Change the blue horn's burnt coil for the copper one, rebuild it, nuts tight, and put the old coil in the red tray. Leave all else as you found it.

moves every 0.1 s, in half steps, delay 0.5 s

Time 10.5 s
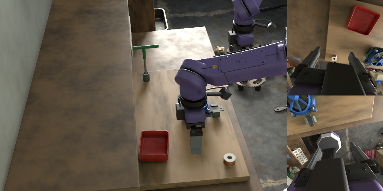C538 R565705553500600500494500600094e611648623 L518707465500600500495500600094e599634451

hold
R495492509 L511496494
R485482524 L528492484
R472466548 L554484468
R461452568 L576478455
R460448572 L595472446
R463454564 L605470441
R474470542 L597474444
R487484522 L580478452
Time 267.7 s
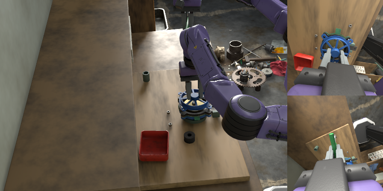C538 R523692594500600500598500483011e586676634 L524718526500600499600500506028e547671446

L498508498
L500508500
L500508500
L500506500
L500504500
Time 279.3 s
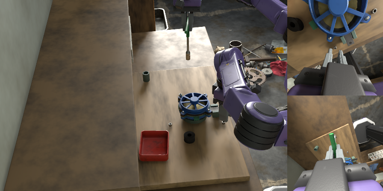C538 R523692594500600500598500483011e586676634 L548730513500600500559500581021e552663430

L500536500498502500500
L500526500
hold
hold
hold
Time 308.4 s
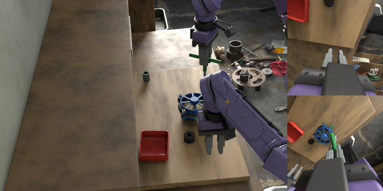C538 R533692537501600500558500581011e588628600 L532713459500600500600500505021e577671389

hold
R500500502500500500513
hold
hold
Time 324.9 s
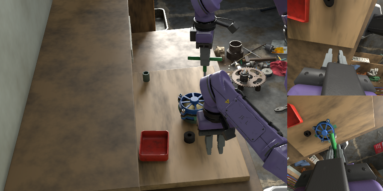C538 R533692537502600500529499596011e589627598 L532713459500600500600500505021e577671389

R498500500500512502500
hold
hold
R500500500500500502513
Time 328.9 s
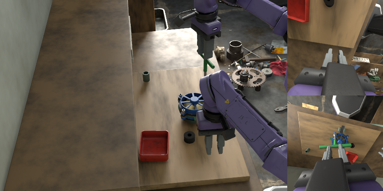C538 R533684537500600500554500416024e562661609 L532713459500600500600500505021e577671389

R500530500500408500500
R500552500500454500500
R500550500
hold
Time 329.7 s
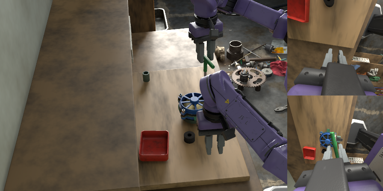C538 R533690537500600500594500534024e559670608 L532713459500600500600500505021e577671389

R500500500500500500476
hold
hold
hold
R500500500500524500500
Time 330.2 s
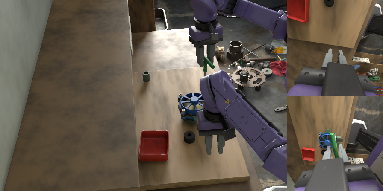C538 R533692537500600500594500534024e558673609 L532713459500600500600500505021e577671389

R500500500500570500500
R500500500500612500500
R500500500500632500500
R500500500500636500500e524452509
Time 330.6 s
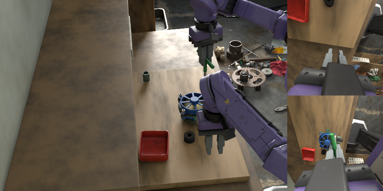C538 R533692537500600500594500534011e558673609 L532713459500600500600500505021e577671389

R500500500500638500500
R500500500502638500500
R500500500502638500500e527450503
R500500500500638500500
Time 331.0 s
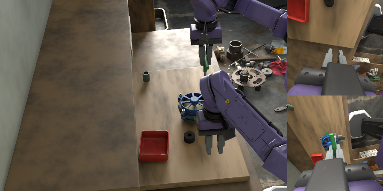C538 R533692537500600500600500491011e560670610 L532713459500600500600500505021e577671389

R500500500500638500500 L500500500
R500500500500638498500e530450496
R500500500500636498500
R500500500500638498500
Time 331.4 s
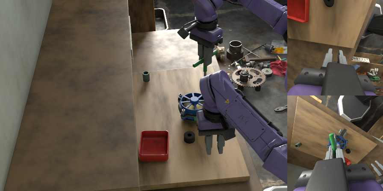C538 R533692537499600500560500420011e565661611 L532713459500600500600500505021e577671389

R500500500502638500500e532452486
R500500500502638500500
R500500500500638500500
R500500500500638500500e535452479
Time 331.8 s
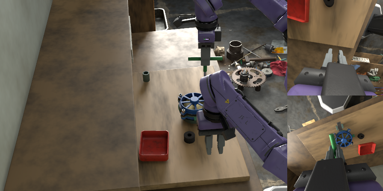C538 R533692537499600500481500402011e570652611 L532713459500600500600500505021e577671389

R500500500500638500500
R500500498500636500500
R500500498500638500500e540452467
R500500498500638500500
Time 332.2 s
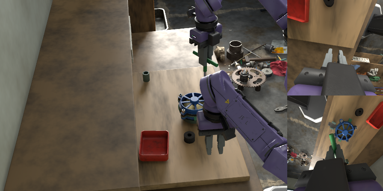C538 R533692537500600501414500448011e576643609 L532713459500600500600500505021e577671389

R500500500500638500500e537462468
R498500500498638500500e524476479
R498500500500638500500e513490491
R498500500500638500500e500502502
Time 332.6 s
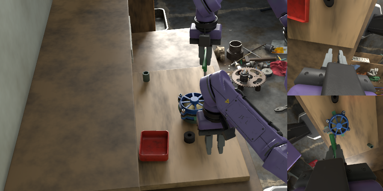C538 R533692537500600500402500519011e582635605 L532713459500600500600500505021e577671389

R498500500500638502500e499504504
R500500500500638502500e499502506
R500500500500638502500e502498502
R498500500500638502500e502498502
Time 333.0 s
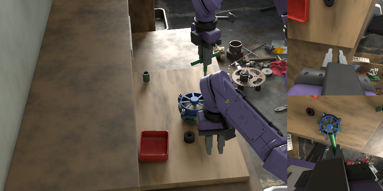C538 R533692537501600500457500590011e589628599 L532713459500600500600500505021e577671389

R498500500500638502500e514488487
R498500500500614502500
R498500500500568502500
hold
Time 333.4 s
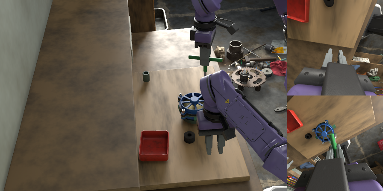C538 R533692537501600500539500592011e589628599 L532713459500600500600500505021e577671389

hold
hold
R498500500500500502513
hold
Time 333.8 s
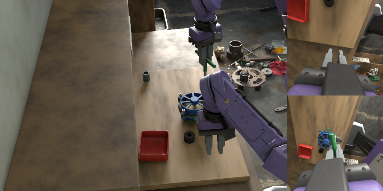C538 R533692537501600499592500540011e590626598 L532713459500600500600500505021e577671389

hold
hold
R502484500
R502456500e508496498
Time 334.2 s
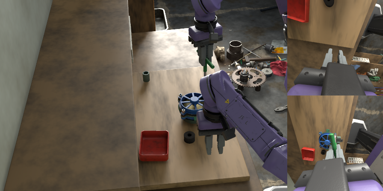C538 R533692537501600499594499534011e592625596 L532713459500600500600500505021e577671389

R502446498500476500500e501502506
R502462498500430500500e482518522
R502486500500390500500e462534536
R498498502500368500500e453544542
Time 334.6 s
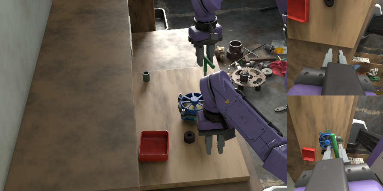C538 R533692537500600500594500534024e592625596 L532713459500600500600500505021e577671389

R498500502500364500500
R500502500500362500500e453548532
R502500500500362500500
R502500500500362500500e454550525
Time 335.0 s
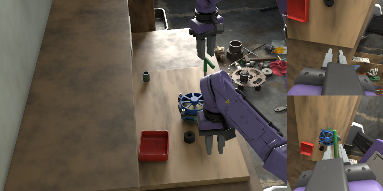C538 R534684537500600500583500555024e592625597 L532713459500600500600500505021e577671389

R500500502500362500500
R500502500500362500500e456550517
R500502500500362500500
R500500500500362500500e461550510
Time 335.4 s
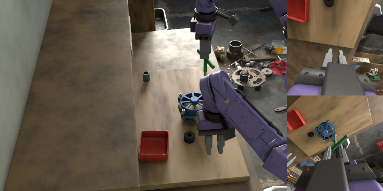C538 R533684537500600500516500599024e584633604 L532713459500600500600500505021e577671389

R500500500500362500500
R500500500500362500500e464550503
R500500500500362500500
R500500500500362500500e465550499
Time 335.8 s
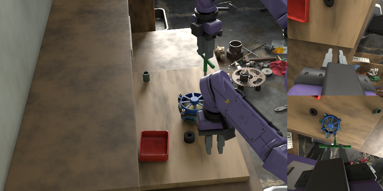C538 R533684537500600500437500578024e577641608 L532713459500600500600500505021e577671389

R500500500500364500500
R500500500500364500500e466552494
R500500500500362500500e475540495
R500500500500362500500e485526497
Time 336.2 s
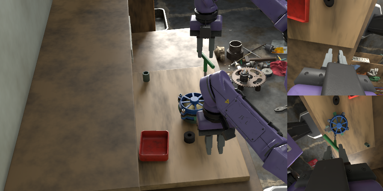C538 R533684537500600500400500505024e570650610 L532713459500600500600500505021e577671389

R500500500500362500500e496508499
R502502500500362500500e498504500
R502500500500362500500e500500502
R500500500498362500500e500500502
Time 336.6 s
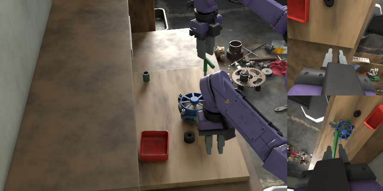C538 R533684537500600500429500430024e565658609 L532713459500600500600500505021e577671389

R500500500498362500500e500502502
R500500500498362500500e498506500
R500500500500362500500e500502500
R500500500500362500500e500500500
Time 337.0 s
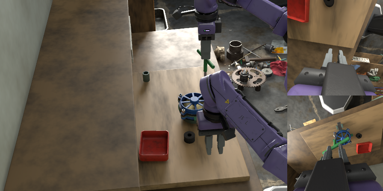C538 R533684537500600500494500400024e563661609 L532713459500600500600500505021e577671389

R500500500500362500500
R500498500498362500500
R500516500498386500500
R500544500500432500500
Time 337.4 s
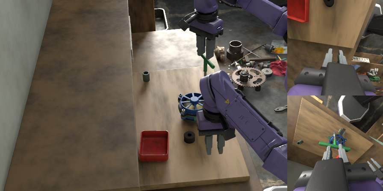C538 R533684537500600500577500437024e562662609 L532713459500600500600500505021e577671389

R502556500
hold
R500514500500500500500
hold
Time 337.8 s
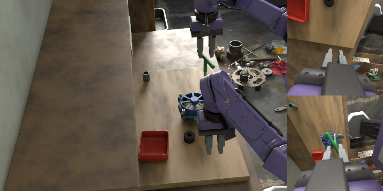C538 R533684537500600500599500515024e561664608 L532713459500600500600500505021e577671389

hold
hold
R500500500500500500476
hold
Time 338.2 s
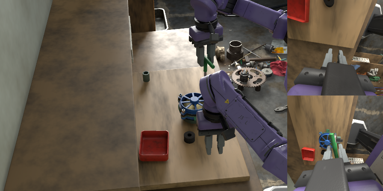C538 R533692537500600500594500534024e559672609 L532713459500600500600500505021e577671389

hold
hold
R500500500500524500500
R500500500500568500500
R500500500500608500500
